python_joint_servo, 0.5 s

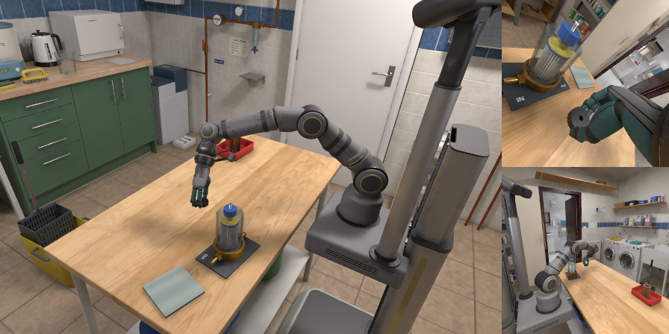R joints -21 45 6 64 35 67 -91, 493 313 934, 0 0 -100, -22 98 0, 30, tips 13 17 104, 18 60 105, 3 59 105. Torso joints 509. Base. Camera -34 975 1558, 41 -76 -50, -86 -50 6
arm.servo_j([-0.358, 0.789, 0.113, 1.116, 0.607, 1.163, -1.587])
arm.gripper.move(0.030)
arm.move_thumb(0.013, 0.017, 0.104)
arm.move_index(0.018, 0.060, 0.105)
arm.move_middle(0.003, 0.059, 0.105)
torso.move(0.509)
base.move(0.000, 0.000, 0.000)

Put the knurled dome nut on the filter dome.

arm.servo_j([-0.421, 0.785, 0.187, 0.818, 0.508, 1.598, -1.643])
arm.gripper.move(0.015)
arm.move_thumb(0.015, 0.037, 0.099)
arm.move_index(0.017, 0.045, 0.101)
arm.move_middle(0.004, 0.054, 0.104)
